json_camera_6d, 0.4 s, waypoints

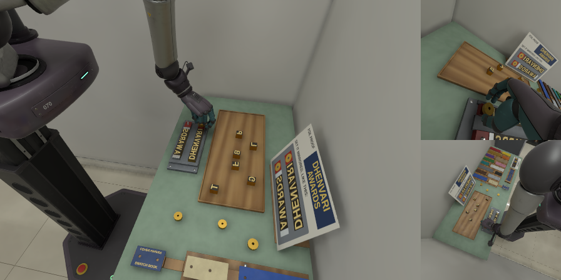R -31 -69 825, -1 69 73, 91 30 -27, 31, tips 15 24 124, 24 70 126, 6 70 125, -10 41 66, -21 39 59. Base. Camera 610, 1 -68 -73
{"arm": {"position": [-0.031, -0.069, 0.825], "rotation": [0.405, -0.663, 0.630, 0.914, 0.300, -0.273], "gripper": 0.031, "thumb": [0.015, 0.024, 0.124], "index": [0.024, 0.070, 0.126], "middle": [0.006, 0.070, 0.125], "ring": [-0.010, 0.041, 0.066], "little": [-0.021, 0.039, 0.059]}, "base": [0.000, 0.000, 0.000]}

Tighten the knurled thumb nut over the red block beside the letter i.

{"arm": {"position": [-0.032, -0.069, 0.825], "rotation": [-0.501, -0.641, 0.582, 0.866, -0.359, 0.349], "gripper": 0.031, "thumb": [0.015, 0.024, 0.124], "index": [0.024, 0.070, 0.126], "middle": [0.007, 0.070, 0.125], "ring": [-0.010, 0.041, 0.066], "little": [-0.021, 0.039, 0.059]}, "base": [0.000, 0.000, 0.000]}
